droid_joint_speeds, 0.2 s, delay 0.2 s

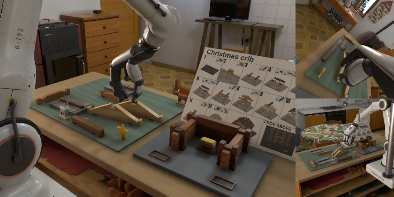R joints 0 12 109 22 73 -135, 542 132 138, 8 -1 -100, -2 100 -1, 28, tips 22 41 176, 34 91 178, 9 91 178, -14 57 93, -30 55 84. Torso joints 474. Base. Camera -101 -455 502, 72 57 -39, 62 -78 1

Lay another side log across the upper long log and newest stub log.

[-0.47, 0.12, -0.13, 0.14, -0.29, 0.47, 0.79, 0.000, 0.000, 0.000, 0.000, 0.000, 0.000, 0.000, 0.000, 0.000, 0.000, 0.000, 0.000, 0.000, 0.000, 0.000, 0.000, 0.000, 0.000, 0.00]
